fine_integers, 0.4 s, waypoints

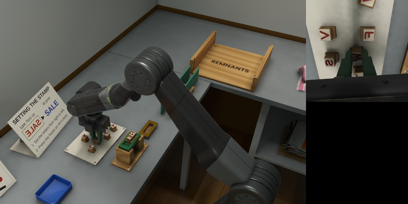R 657 160 32, 0 0 -100, -88 -47 0, 17. Base. Camera -192 577 995, 59 -49 -64, -63 -77 1
65733,15961,3182,26935,-16133,12,1681,0,0,0

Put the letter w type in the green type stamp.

64878,15689,6374,26893,-16187,7,0,-19,1,-1
